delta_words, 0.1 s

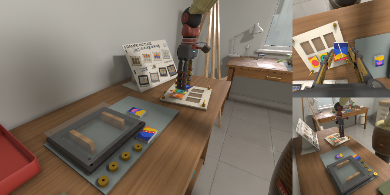R 181 260 675, 0 100 -2, -67 -1 -74, 49. Base. Camera 1218, -1 44 90, 100 1 0

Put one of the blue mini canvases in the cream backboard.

R right 47 down 1 away 44 tipaway 1 ccw 9 close 5 B500500500
